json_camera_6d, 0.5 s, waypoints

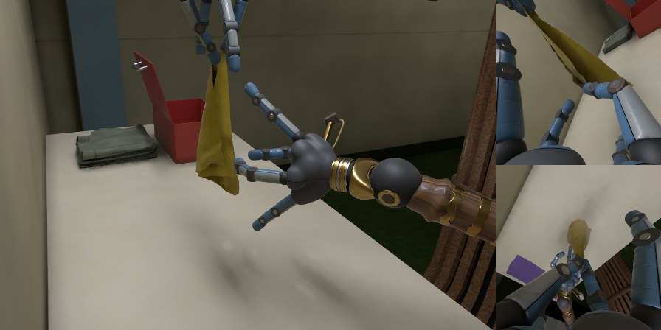R -64 -218 835, -1 93 38, 94 -12 33, 0, tips 0 -1 179, 116 0 177, 3 13 185, -116 0 177. L 1 -11 832, -85 -14 50, 52 -32 79, 30, tips 0 26 178, 141 0 162, 0 -24 177, -144 0 159. Base. Camera 575, 2 -92 -38
{"right": {"position": [-0.064, -0.218, 0.835], "rotation": [-0.351, -0.357, 0.866, 0.936, -0.120, 0.330], "gripper": 0.000, "thumb": [0.000, -0.001, 0.179], "index": [0.116, 0.000, 0.177], "middle": [0.003, 0.013, 0.185], "ring": [-0.116, 0.000, 0.177]}, "left": {"position": [0.001, -0.011, 0.832], "rotation": [-0.048, -0.936, -0.348, 0.518, -0.322, 0.793], "gripper": 0.030, "thumb": [0.000, 0.026, 0.178], "index": [0.141, 0.000, 0.162], "middle": [0.000, -0.024, 0.177], "ring": [-0.144, 0.000, 0.159]}, "base": [0.000, 0.000, 0.000]}

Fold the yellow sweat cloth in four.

{"right": {"position": [-0.064, -0.218, 0.835], "rotation": [-0.351, -0.357, 0.866, 0.936, -0.120, 0.330], "gripper": 0.000, "thumb": [0.000, 0.021, 0.164], "index": [0.116, 0.000, 0.177], "middle": [0.000, -0.031, 0.156], "ring": [-0.116, 0.000, 0.177]}, "left": {"position": [0.001, -0.011, 0.832], "rotation": [-0.048, -0.936, -0.348, 0.518, -0.322, 0.793], "gripper": 0.036, "thumb": [0.000, 0.028, 0.179], "index": [0.146, 0.000, 0.157], "middle": [0.000, -0.028, 0.179], "ring": [-0.146, 0.000, 0.157]}, "base": [0.000, 0.000, 0.000]}
